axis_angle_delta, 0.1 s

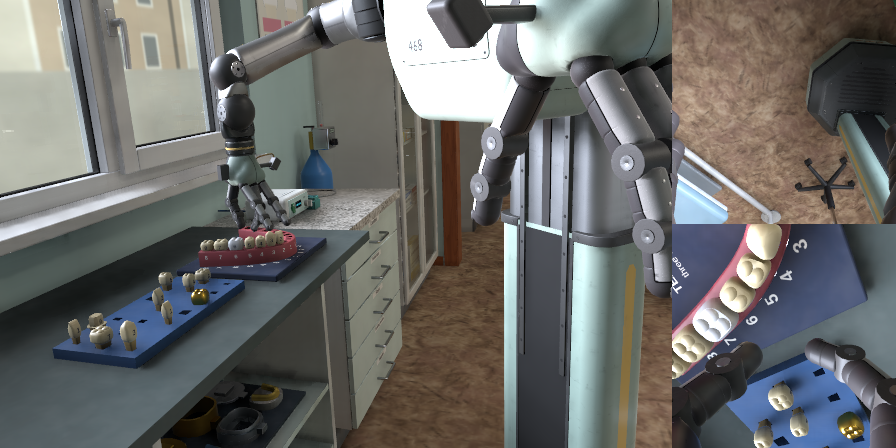R 282 -501 120, 1 0 -100, -35 94 0, 26, tips 0 -23 144, 23 102 130, 0 21 146, -23 101 130. L 354 433 312, 0 0 -100, 0 -100 0, 126, tips 0 76 145, 23 -74 147, 0 -74 147, -23 -74 147. Base. Camera 613 668 403, -41 -88 -24, -90 43 -7

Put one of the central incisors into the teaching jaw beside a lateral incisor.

right position: 4.3 4.2 0.0; rotation: -0.05 0.05 1.00 4.7; gripper: 2.7; thumb: 0.0 -0.1 0.0; index: 0.0 0.0 0.0; middle: 0.0 0.1 0.0; ring: 0.0 0.1 -0.1
left position: 0.0 0.0 0.0; rotation: -0.87 -0.44 0.20 0.1
base: 0.0 0.0 0.0
